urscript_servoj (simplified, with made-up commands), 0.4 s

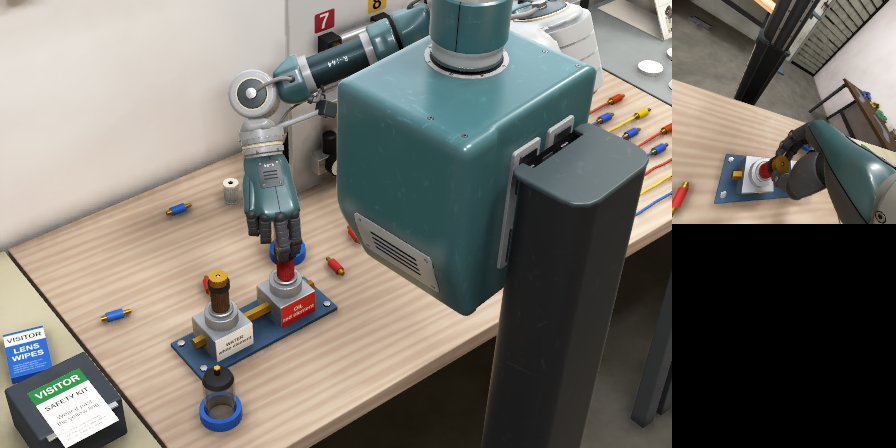R joints 66 37 -94 89 -71 77 77, 408 -76 138, -1 -1 -100, -85 53 1, 18, tips 15 31 124, 23 63 125, 6 65 125, -10 41 61, -21 40 55. Torso joints 858. Base. Camera -480 708 1136, 55 -55 -63, -71 -71 1
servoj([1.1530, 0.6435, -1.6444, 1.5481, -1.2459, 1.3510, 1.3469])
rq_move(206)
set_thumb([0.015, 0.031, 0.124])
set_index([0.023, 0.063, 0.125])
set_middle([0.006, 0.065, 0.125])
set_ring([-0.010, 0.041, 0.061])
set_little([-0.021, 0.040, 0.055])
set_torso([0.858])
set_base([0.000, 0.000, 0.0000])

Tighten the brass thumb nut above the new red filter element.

servoj([1.0942, 0.8599, -1.6364, 1.7686, -1.3501, 0.8742, 1.9698])
rq_move(248)
set_thumb([0.019, 0.052, 0.116])
set_index([0.022, 0.054, 0.122])
set_middle([0.006, 0.051, 0.120])
set_ring([-0.011, 0.041, 0.060])
set_base([0.000, 0.000, -0.0001])
